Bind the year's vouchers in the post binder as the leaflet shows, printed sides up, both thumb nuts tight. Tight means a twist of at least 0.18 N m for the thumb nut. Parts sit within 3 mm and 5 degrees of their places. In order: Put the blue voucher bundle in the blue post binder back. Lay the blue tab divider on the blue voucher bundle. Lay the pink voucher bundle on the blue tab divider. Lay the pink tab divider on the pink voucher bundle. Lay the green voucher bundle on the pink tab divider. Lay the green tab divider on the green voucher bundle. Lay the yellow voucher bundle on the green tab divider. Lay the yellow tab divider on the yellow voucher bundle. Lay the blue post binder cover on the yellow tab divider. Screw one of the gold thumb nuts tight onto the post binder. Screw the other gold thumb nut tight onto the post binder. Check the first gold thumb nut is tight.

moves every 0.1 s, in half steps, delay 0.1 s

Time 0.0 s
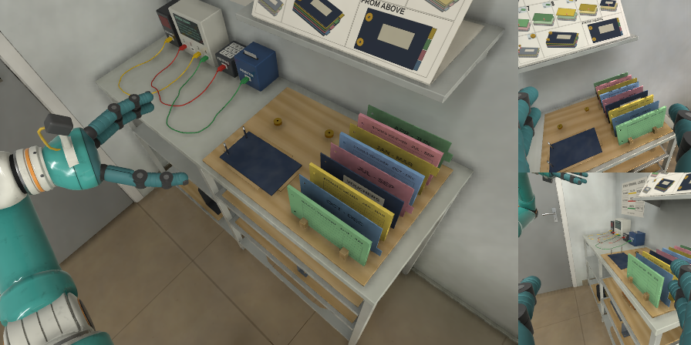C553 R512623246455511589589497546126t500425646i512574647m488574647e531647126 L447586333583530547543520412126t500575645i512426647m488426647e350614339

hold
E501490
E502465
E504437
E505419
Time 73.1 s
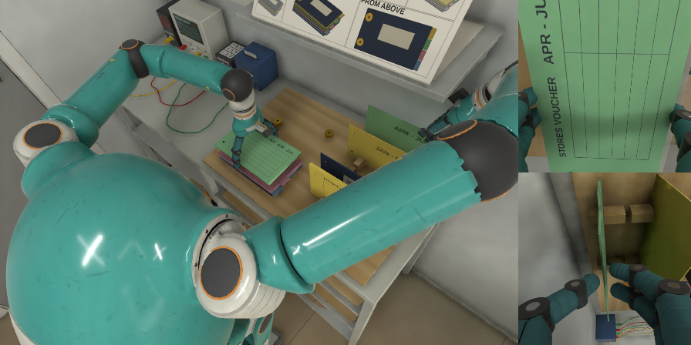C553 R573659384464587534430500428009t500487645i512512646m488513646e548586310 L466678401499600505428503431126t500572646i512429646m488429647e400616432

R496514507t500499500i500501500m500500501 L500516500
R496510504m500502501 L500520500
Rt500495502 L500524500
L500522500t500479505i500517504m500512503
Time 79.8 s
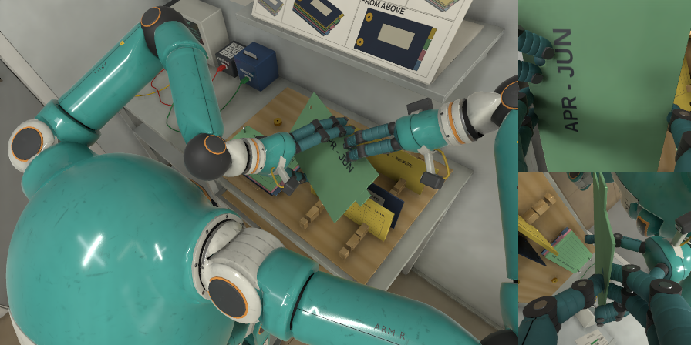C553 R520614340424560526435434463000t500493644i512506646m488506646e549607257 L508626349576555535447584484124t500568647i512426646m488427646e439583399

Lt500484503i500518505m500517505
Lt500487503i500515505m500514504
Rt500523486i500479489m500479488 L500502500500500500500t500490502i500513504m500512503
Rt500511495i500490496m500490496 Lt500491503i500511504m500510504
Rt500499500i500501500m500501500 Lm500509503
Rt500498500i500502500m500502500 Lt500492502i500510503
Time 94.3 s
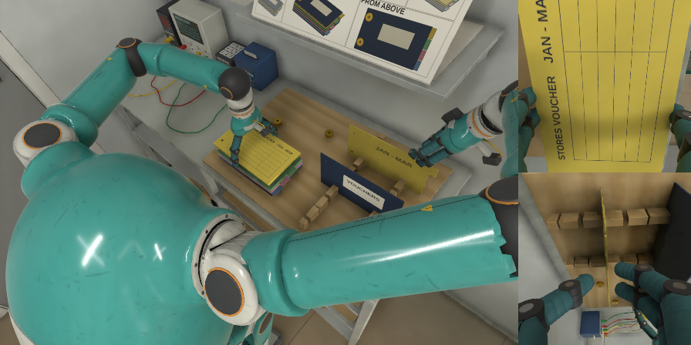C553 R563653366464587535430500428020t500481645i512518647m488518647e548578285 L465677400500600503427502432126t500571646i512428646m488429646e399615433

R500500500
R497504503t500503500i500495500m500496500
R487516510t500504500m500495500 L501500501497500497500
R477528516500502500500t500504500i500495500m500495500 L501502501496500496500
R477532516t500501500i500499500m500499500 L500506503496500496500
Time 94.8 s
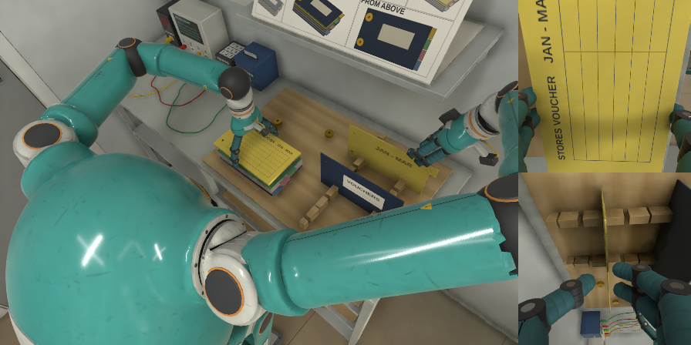C553 R562654367464587535430500428015t500483645i512515647m488515647e548578286 L466677400501600503427503432126t500571646i512428646m488429646e398615433

R484528512t500505498i500495498m500496498 L500508500
R490524510t500502500i500499500m500499500 L500510500
R494520508t500503499i500497499m500497499 L500514500
R496514507t500506498i500495498m500494498 L500518500
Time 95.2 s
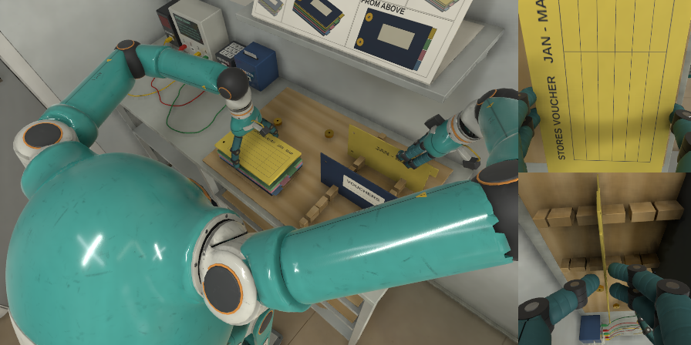C553 R558661370464587535430500429008t500487644i512511646m488512646e548578290 L466679401503600501427503432126t500571646i512428646m488429646e397617433

R497510506t500499501i500501500m500501500 L499520499
R497506503 L500514500
hold
Rt500499501i500502501m500502501
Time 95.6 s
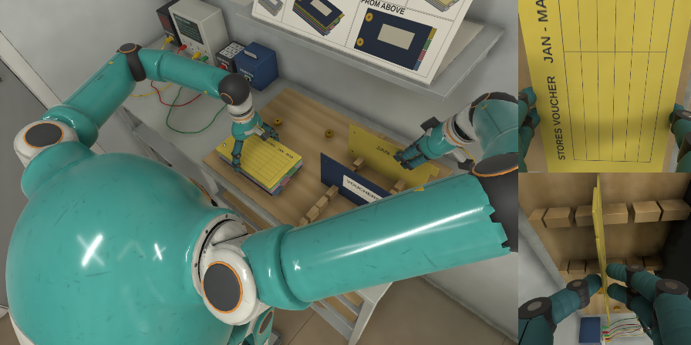C553 R558663371464587535430500429006t500488645i512510646m488511646e548578292 L466683401503600501427503432126t500571646i512428646m488429646e397619433

hold
hold
Rt500501500 Li500513504
R501500499t500505500i500495500m500495500 L500500500t500491503i500506502m500506502
R501498499500498500500t500505500 L500502500t500501500i500500501m500499500
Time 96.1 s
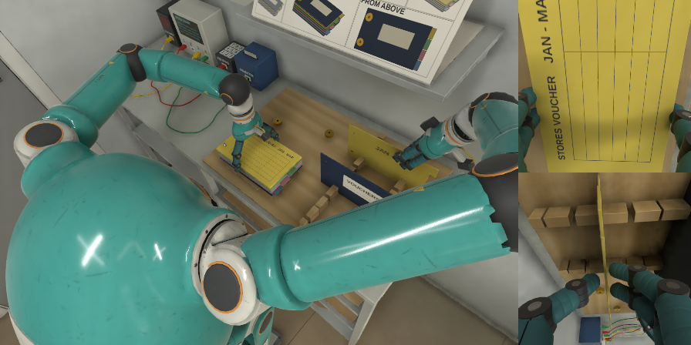C553 R558663372464587535430500429009t500487646i512512647m488513647e548578292 L466683401503600501427503432126t500571646i512428646m488429646e397619433

Rt500505500i500495500m500495500 Lt500502500i500499500m500498500
R500500500t500505500i500495500m500495500 L500496500t500502500i500498500m500497500
Rt500506497i500496498m500496498 L499484499t500503499i500497498m500497499
Rt500517491i500487494m500487494 L500470497t500508495i500492496m500492496
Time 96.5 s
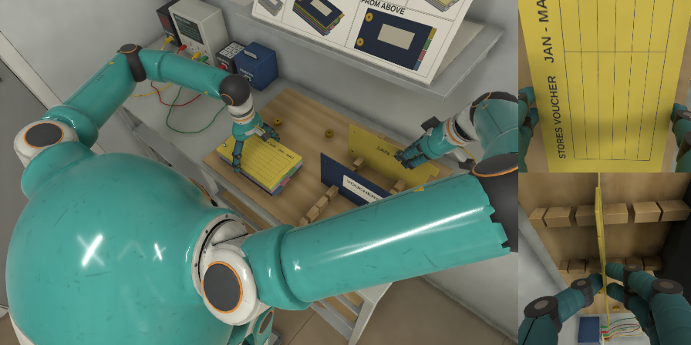C553 R558663371464586535430500428000t500491646i512508647m488508647e548578292 L466683401503600501427503432126t500574646i512425646m488426646e397619433

Rt500527482i500479488m500479488 L503452494501502499500t500516489i500485490m500485490
Rt500529480i500477487m500477487 L504440490504502496500t500515490i500486491m500486491
Ri500476487m500477487 L508436482507504490500m500490493
L511440473510506488500i500496497
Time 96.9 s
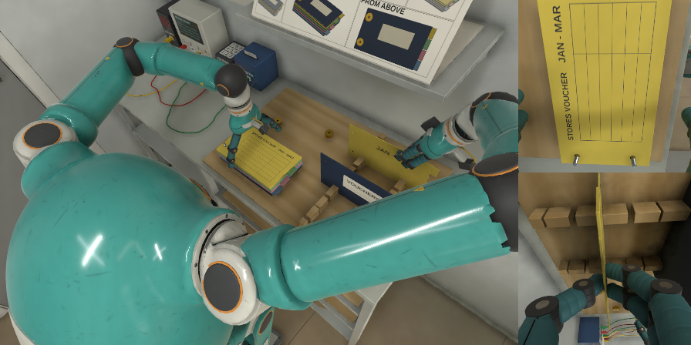C553 R558663371464587535430500428000t500494645i512507646m488507646e548578292 L466673400505600502426505433126t500588637i512413639m488414639e397614433

L512446469513508485500
R501496499 L514450468513508482500
R509480492 L515452466513508482500
R517458483 L515452466512508483500
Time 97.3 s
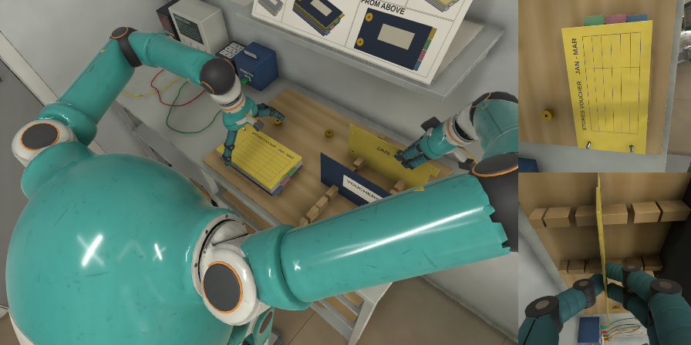C553 R558663371464587535430500428000t500494644i512506646m488507646e548578292 L469661394516598511424519438126t500592634i512409636m488409636e400607433

R529434472 L514454468512508483500
R535414464 L514454468515508483500
R538404461 L515454466515508483500
R538404461 L515452466513510482500
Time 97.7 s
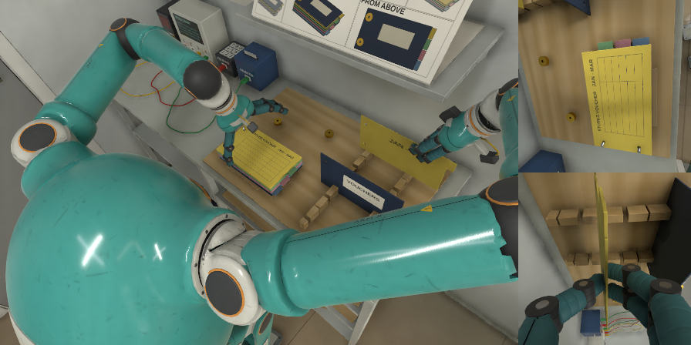C553 R563649366464586535430500428000t500494644i512506646m488507646e548578283 L472651387530594519424535445126t500592635i512409636m488409636e404601431

R535404458 L514454468513510482500
R524412452 L515456469512508483500
R493434443499500501500 L513458471512506483500
R463464438e530628436 L512460472512506486500
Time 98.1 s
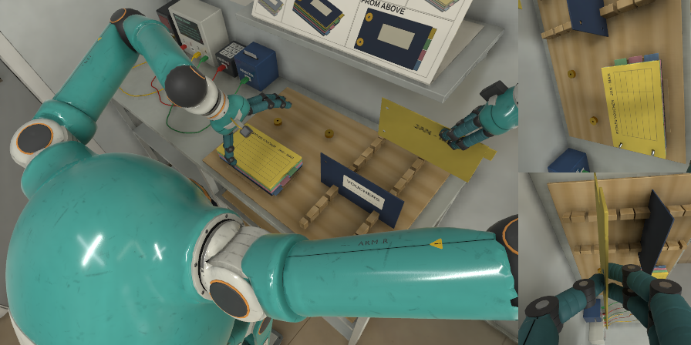C553 R570629357465587535430501428000t500494644i512507646m488507646e548580275 L476641380543587525426550454126t500592635i512409636m488409636e409594427

R444480432e521642444 L513460471512508486500
R434482422497502503500 L513458471512508483500
R427482435494504511500 L514456468513508482500
R429484463488508522500t500527483m500476487 L514454468513508482500
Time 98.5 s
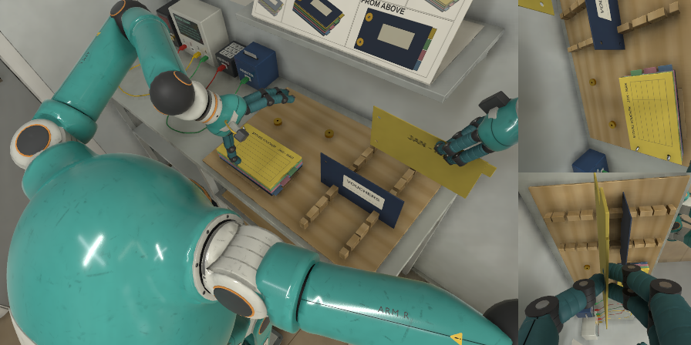C553 R560623342464587535430500429000t500494644i512507646m488507646e552607263 L479632374554579530431562463126t500592635i512409636m488409636e414588423

R432486487484512529500 L516454468515508483500
R436486500482514531500 L518454469513508482500
R439486503482514534500 L524462464512508483500
R440486504482514534500 L532472458512506486500
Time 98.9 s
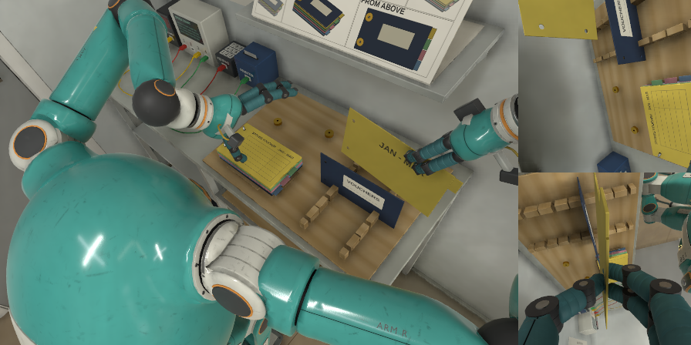C553 R545619338452582531425480436000t500494644i512507646m488507646e551611260 L483621367566567534438574474126t500592635i512409636m488409636e419580418

R442488506484514532500 L542488457509506489500
R442488506484514532500 L548506457504504493500
R442488506484514532500 L549518462
R440488504484514532500 L550524463
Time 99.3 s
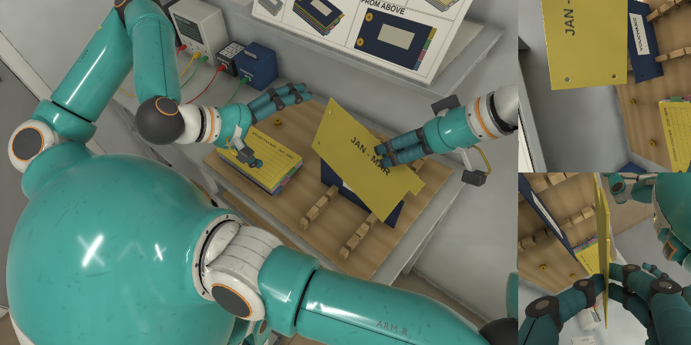C553 R532617339437573527427455449000t500494644i512507646m488507646e551609260 L491618358572560535443580481126t500592635i512409636m488409636e427578409

R449490502487512529500 L552528464
R465492501490510521500 L552528464
R479494501494506511500 L545524469
L532516478
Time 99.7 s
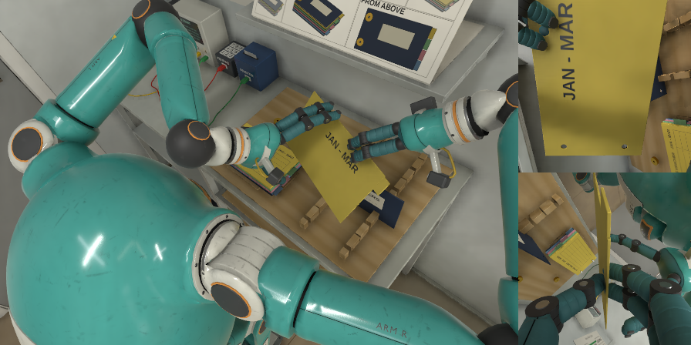C553 R521614339426562526434436461000t500494644i512507646m488507646e550611259 L502624350572559535443580481126t500592635i512409636m488409636e437580400

R499500501500500503500 L516508488
L506504494
hold
L500500500
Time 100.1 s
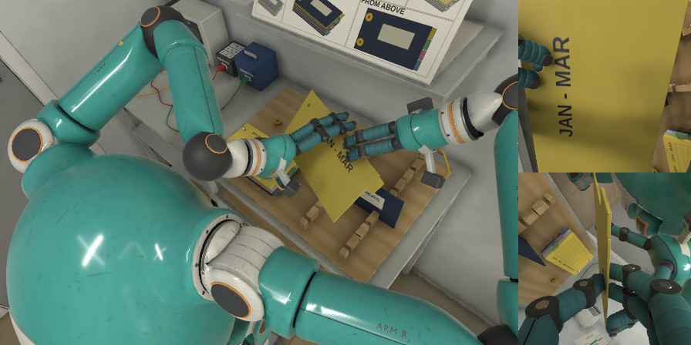C553 R520614340424560526435434462000t500494644i512507646m488507646e550611259 L507626347573559535444580481126t500592635i512409636m488409636e440581396

hold
L501500504503500497500t500491506i500509506m500509506
L503500511507500493500t500488509i500513509m500512509
Ri500476486m500476486 L503500511506498492500t500488508i500512508m500512508
Lt500488507i500512507m500512507
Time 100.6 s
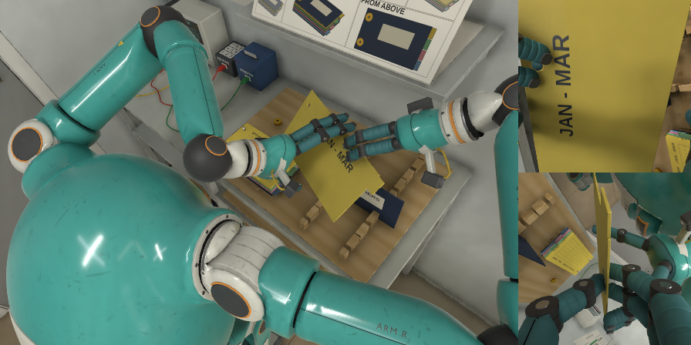C553 R520614340424560526435434462000t500494644i512507646m488507646e550611259 L507626348574557536446582483126t500586639i512415640m488415640e440581397

Lt500495502i500503501m500504502
Lt500487504i500510503m500510503
Lt500476506i500519505m500519505
Lt500466506i500527507m500527507
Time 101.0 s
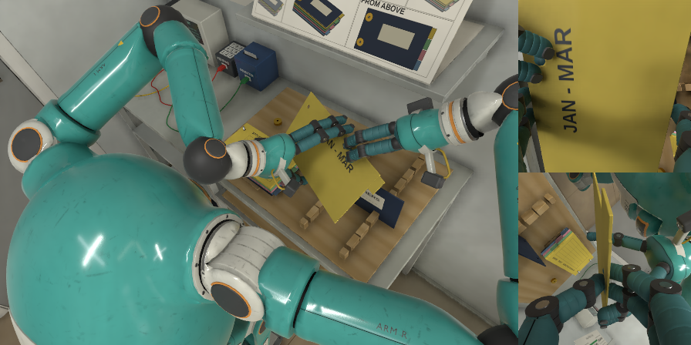C553 R520614340424560526435434462000t500494644i512506646m488507646e550611259 L507626349575555537448584483126t500574645i512424645m488424645e440581397

Lt500473505i500523506m500523506
Lt500475504i500524507m500524506
Lt500481503i500521506m500520505
Lt500485503i500518506m500518505
Lt500487503i500516505m500516505
Lt500489503i500514504m500514504
Lt500490503i500512504m500512504
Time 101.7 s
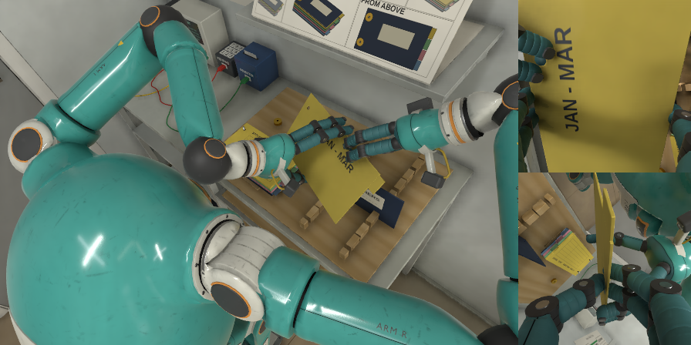C553 R520614340424560526435434462000t500494645i512507646m488507646e550611259 L507626348575554537448584483126t500570646i512426646m488427646e440581397

Rt500514493i500487494m500487494 Lt500492502i500511503m500511503
Rt500500499i500499500m500499500 Lm500510503
R501498499t500499500i500501500m500501500
Rt500498500i500503500m500503500 Lt500492502i500509503m500508502
Rt500498499i500504499m500504499 Li500508503m500507502
Rt500492500i500508500m500508500 Lt500493502i500507503m500506502
Rt500490500i500508500m500508500 Lt500494502i500505502m500505502
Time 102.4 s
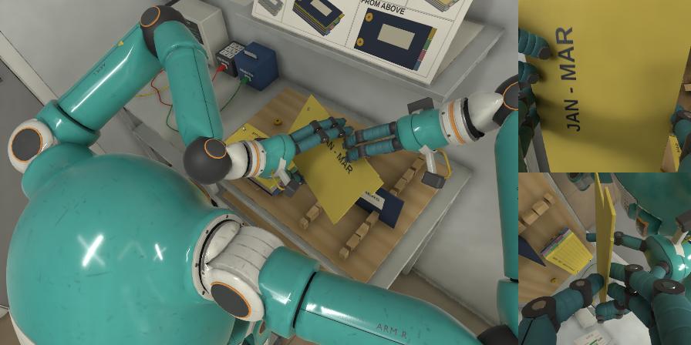C553 R520614339424560526435434462002t500490645i512510646m488509646e550611259 L507626348575555537447583483126t500571646i512427646m488428646e440581397

Lm500504502
hold
Lm500505502
Rm500501500 Lt500492503m500506502
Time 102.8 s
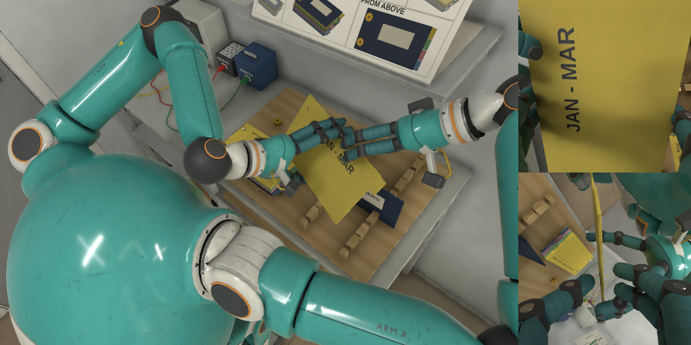C553 R520614339424560526435434462019t500481645i512517646m488517646e550611259 L507626348575555537447583483126t500572646i512427646m488427647e440581397

Lt500491503i500506502
R509494497 Lm500507502
R523484492501500499500 Lt500490503i500507503
R540484490504498493500 L494504508498500504500i500508503m500508502
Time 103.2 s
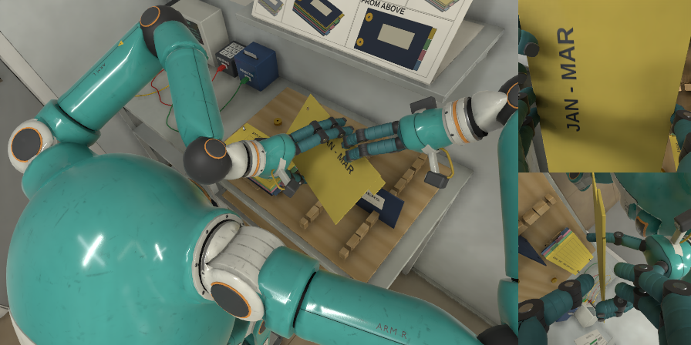C553 R522613339424560526435434462020t500481645i512517646m488518646e550611259 L507626348575555537447583483126t500571646i512427646m488428647e440581397

R551494490507494485500 L481510524494496508500
R551510493512490478500 L466518546488492517500t500489503
R541524497512488475500 L453528564484488524500
R533534499513488473500 L446534574480486528500
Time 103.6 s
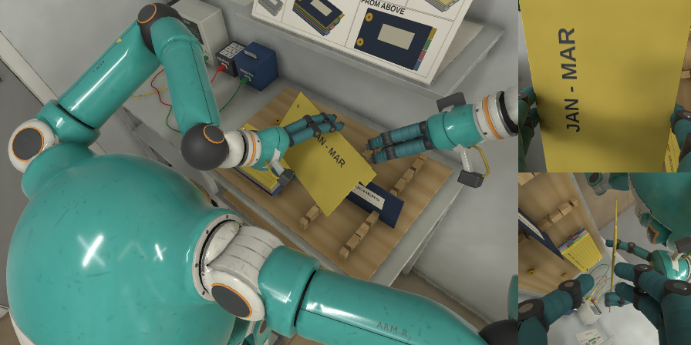C553 R532613337431567527430446454020t500481645i512517646m488518646e551610260 L502629355568563537441577476126t500571646i512427646m488428646e437582402

R528536501513488473500 L443534576478486529500
R530536499513488473500 L442532578479486531500
R530536499513488473500 L440534579479486531500t500491503i500507502
R530538499513488473500 L443536576478486529500
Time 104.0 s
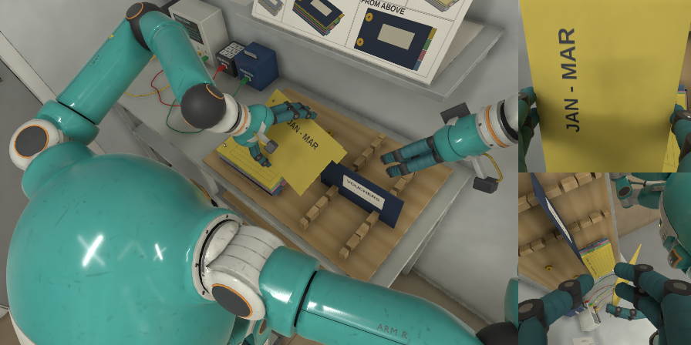C553 R539621337442577528426465443020t500481645i512517646m488518646e551612259 L489637372549582531429558459126t500571646i512427646m488428646e424588417

R528538501513488473500 L443536576478486529500
R528538501513488473500 L444542575481486529500
R528538501515488472500 L447554572481486529500
R521548505513490476500 L455570563481486529500
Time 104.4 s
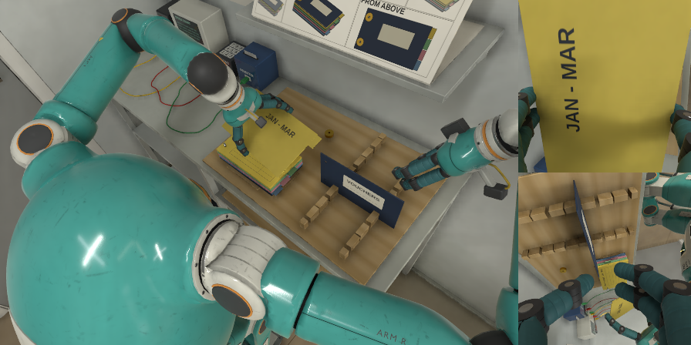C553 R546629337455584532427486434020t500481645i512517646m488518646e550618258 L476646388527594521424534444126t500571646i512427646m488428646e409595428

R507564516510492479500 L462584550482488525500
R491576525506494486500 L469596537485490522500i500506502m500507502
R477580531503496494500 L475602529487490518500
R474570528 L481590521490492515500
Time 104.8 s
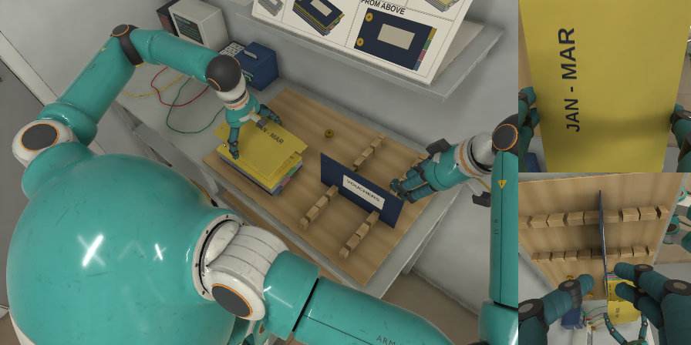C553 R546644341464587535430500429020t500481645i512517646m488518646e548625256 L468665398508599510425512435126t500571646i512427646m488428646e401606432

R480548519501500499500 L487564515493496510500
R488528511 L493538510497498506500
L497516503i500506502
hold
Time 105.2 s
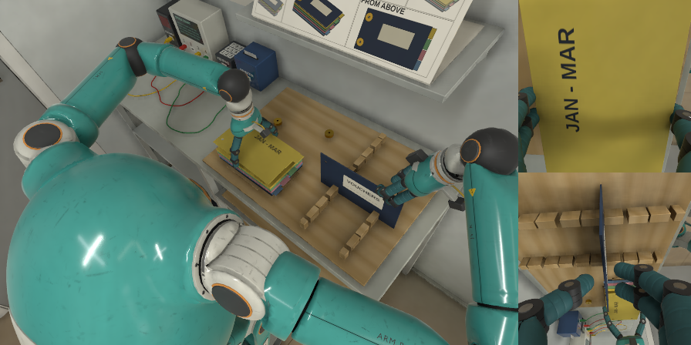C553 R542653345465586536430501429020t500481645i512517646m488518646e548629256 L465678401501600506427504432126t500571646i512426646m488428646e399615433

R500500500
L500498500
hold
hold
L500498500
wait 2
L500500500499500501500
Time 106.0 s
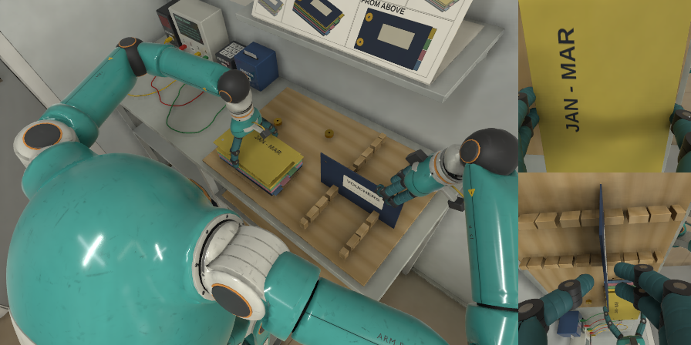C553 R542653345465586536430501429020t500481645i512517646m488518646e548629256 L465678401501600506427505432126t500571646i512426646m488427646e399615433

hold
R499502501t500503500i500497500m500497500 L501500501499500499500
R488514511i500496500m500496500 L503504500494498494500
R478528521499500501500t500504500m500496500 L503508500490498490500
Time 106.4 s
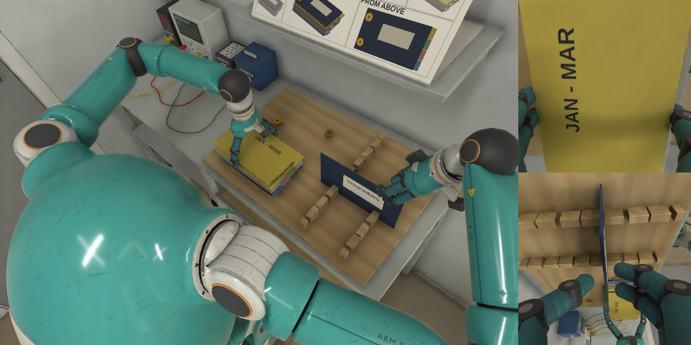C553 R542653345465586536430501429019t500481645i512517646m488517646e548629256 L466678401501600505427504432126t500571646i512426646m488427646e399615433

R481532521t500499500i500501500m500501500 L503512500i500505502
R487528515t500503499i500498499m500498499 L500512500497500497500
R491524511t500502500i500499500m500499500 L501512499
R493520507i500498500m500498500 L500512500
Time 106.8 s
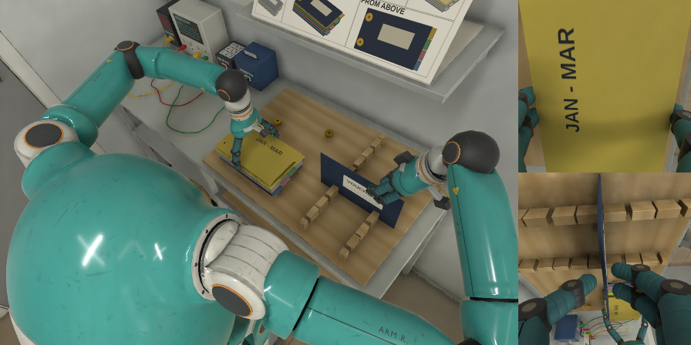C553 R539659349464587535430500429014t500483645i512515646m488515646e548630258 L466680400505600501428504431126t500571646i512426646m488427646e396617434

R494514506t500505498i500496499m500495499 L500508500
R496512504t500509496i500492497m500492497
R498506504t500500501i500500501m500500501
Rt500501500i500499500m500499500
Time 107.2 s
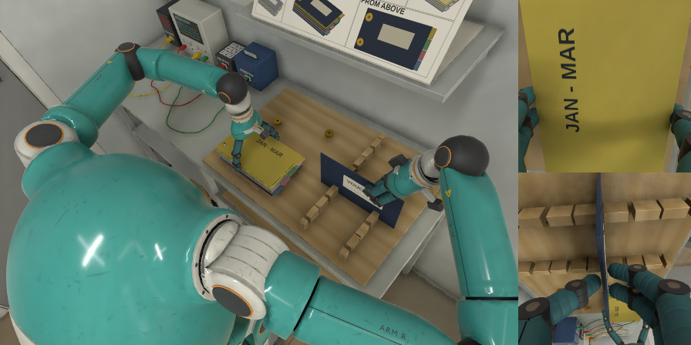C553 R537663350464586535430500429004t500489643i512510645m488510645e548631258 L466681400505600500428504431126t500571646i512426646m488427646e396618433

Rt500503499i500498499m500498499
Rt500497502i500503501m500503501
hold
Rt500495503
Rt500498501 L501502501
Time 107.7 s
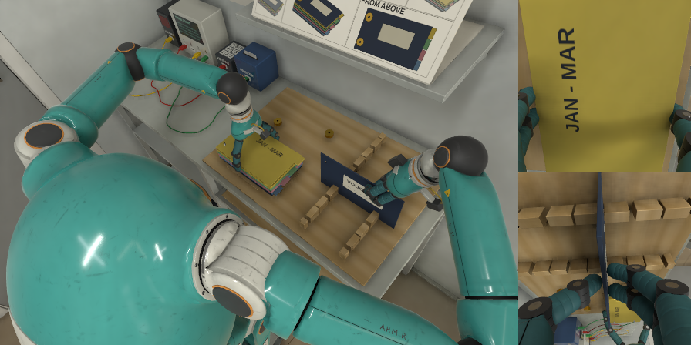C553 R537663351464586535430500429007t500488645i512512646m488512646e548631258 L466681400505600501428504431126t500571646i512426646m488427646e396618433

hold
L500502500
hold
hold
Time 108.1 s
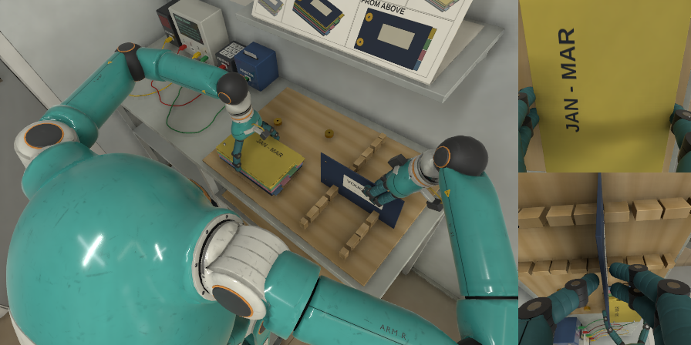C553 R537663351464586535430500429010t500486646i512513647m488513647e548631258 L466682400505600501428504431126t500571646i512426646m488427646e396619433

hold
R499500499499500499500t500505500i500496500m500496500 L500504500t500492502i500504501m500506502
Rt500506500i500495500m500495500 L500508500t500497501i500501501m500502501
R499500499t500506500i500495500m500495500 Lt500501500i500499500m500499500
Rt500505500i500495500m500495500 L500500500t500502500i500498499m500498500
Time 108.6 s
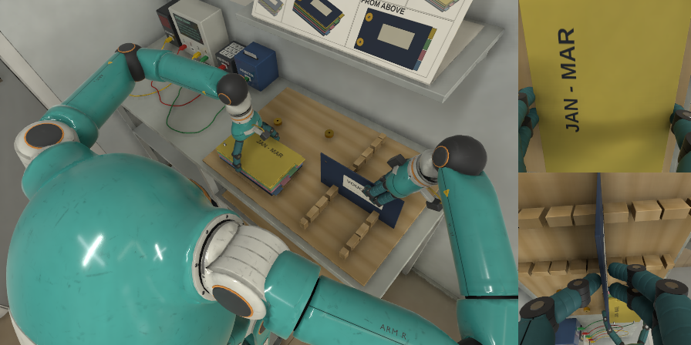C553 R537663350464587535430500429004t500489646i512511647m488511647e548630258 L466682400505600501428504431126t500571646i512426646m488427646e396619433

Rt500501500i500495500m500499500 L500484500t500503500i500497499m500497500
Rt500512494i500491496m500491496 L501466499t500504499i500496498m500496499
Rt500524486i500483491m500482491 L504446493503502497500t500512493i500489493m500490493
Rt500532478i500477486m500476486 L506434486506504492500t500517489i500486490m500486490
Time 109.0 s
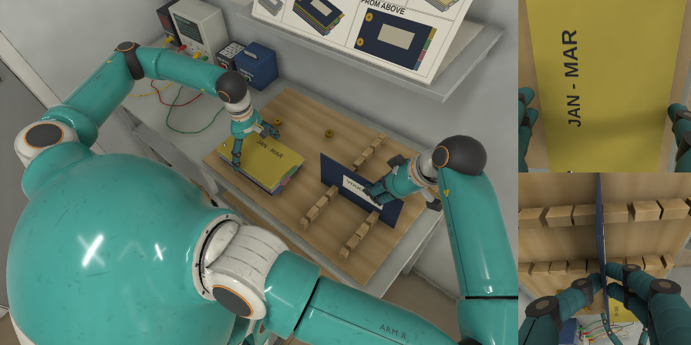C553 R537663350465587535430500429000t500491646i512508647m488508647e548630258 L466679400505600501428504431126t500575646i512422645m488423645e396617434

R500500500 L509430478510506488500i500489492
Rt500530480i500477487m500476487 L512434469513508485500
L515440464515508483500
R501496499 L516444462516508482500t500501499
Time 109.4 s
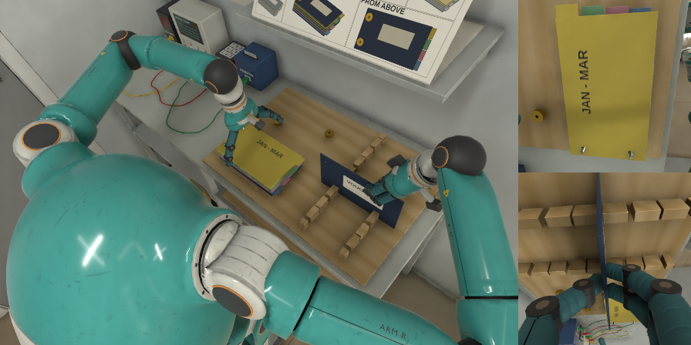C553 R537663350464587535430500429000t500494645i512507646m488507646e548630258 L468665396514599507426515435126t500591635i512410636m488410636e398609433

R509480492 L516446462515510481500e523462489
R517458483 L516448462515510481500e519458491
R528432474 L515448464516510479500e523462486
R535414467 L516446462516510479500
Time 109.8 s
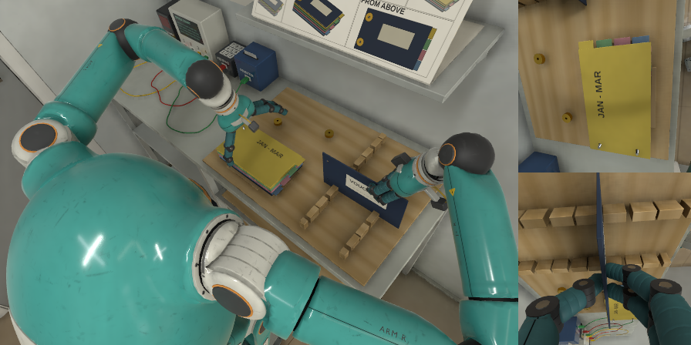C553 R539658349465587535430500429000t500494645i512507646m488507646e548629257 L472653388529594517425533443126t500592634i512409635m488409635e403601431

R538406461 L516448462515510481500
R538404461 L515446464516510482500
R536404463500500503500 L515448464516510482500
R528408465497502506500e503444497 L516448462515508481500
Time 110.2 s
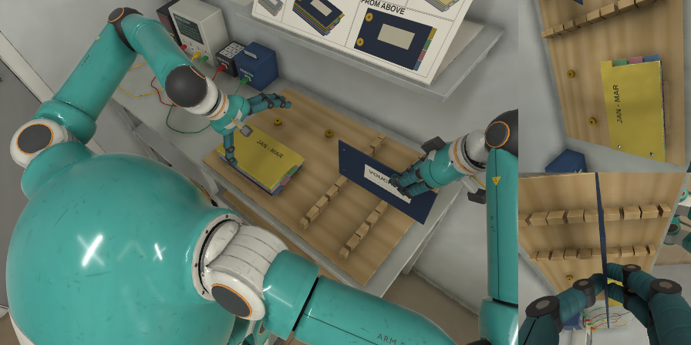C553 R547639341465587535430500429000t500494645i512507646m488507646e549623257 L476641380544586525427550453126t500592634i512409635m488409635e408593428

R499430482493508515500e503442500 L516448462515508481500
R469456496485512525500 L516446462516510479500
R453474506482514531500 L516450465516510482500
R449478507484514532500 L518448464516510482500
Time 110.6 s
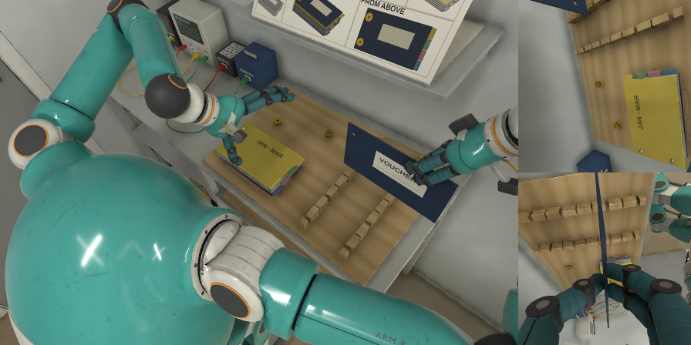C553 R547624336457585532427488433000t500494645i512507646m488507646e550613257 L480629372558576531433566465126t500592634i512409635m488409635e414585422

R447480509484514532500 L522452460515510481500
R449482507484514532500 L529458455515508481500
R449482507484514532500 L542478454512506486500
R449482507485516531500 L552500453507504490500
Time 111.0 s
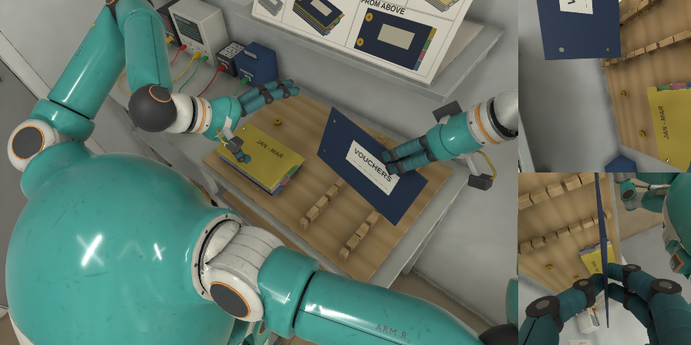C553 R535619338442576527426463444000t500494645i512507646m488507646e550609259 L485619364570563534441578477126t500592634i512409635m488409635e421577415

R447482509484516532500 L558518456
R449482507485514531500 L559526458
R460486505488510525500 L558530459500502500500
R476490504493506515500 L553530460
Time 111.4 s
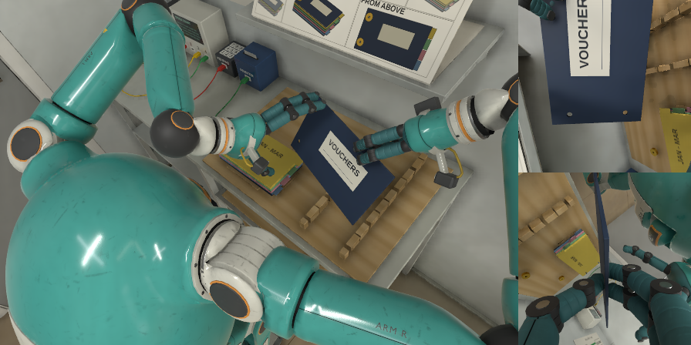C553 R523615339428565526431441458000t500494645i512507646m488507646e550609258 L497621354573559535444581481126t500592634i512409635m488409635e432578404

R490496501497504508500 L543522470
R497498500 L529514481
L513506490
Rt500529481i500476486
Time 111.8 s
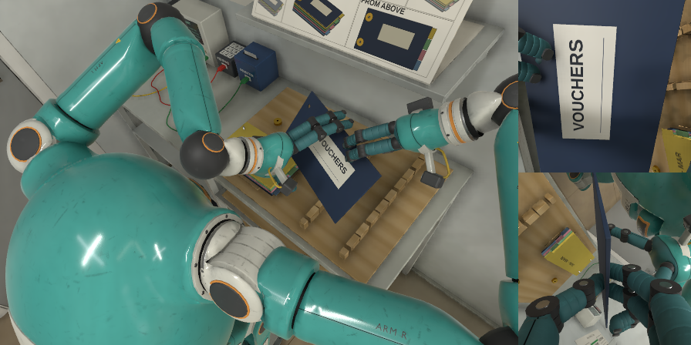C553 R520614340424560526435434463000t500494645i512507646m488507646e550609258 L506626347573559535444581481126t500592634i512409635m488409635e439580397

hold
R500500500
Lt500496503i500504503m500504503
L504502504502498496500t500488508i500512508m500512508
